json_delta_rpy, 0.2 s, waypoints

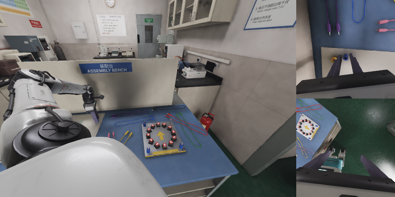R 335 -164 525, 0 0 -100, 0 -100 0, 128. L 135 762 31, 0 -1 -100, -30 -95 1, 33. Base. Head 54 32. Camera 123 72 576, 50 68 -53, 81 -59 0

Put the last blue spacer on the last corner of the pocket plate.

{"right": {"position": {"x": 0.0, "y": 0.1, "z": 0.0}}, "left": {"position": {"x": 0.0, "y": 0.0, "z": -0.2}, "rotation": {"roll": 0.0, "pitch": 0.0, "yaw": -0.4}, "grip": 0.00}}
